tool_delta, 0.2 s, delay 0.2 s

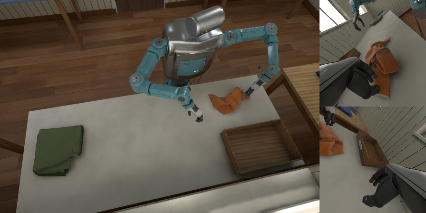R 247 1047 455, 0 100 0, 83 0 -55, 40, tips 15 19 125, 22 74 125, 4 74 125. L 713 1163 713, -8 100 -4, 73 9 68, 19, tips 14 -30 123, 22 -65 126, 4 -64 125. Base. Camera 1208, 2 89 45, 100 -3 0

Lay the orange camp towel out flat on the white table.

R500500500500500500501t500500500i500499500m500500500 L493501496495499470516t501508501i499494500m501493500 B500500500
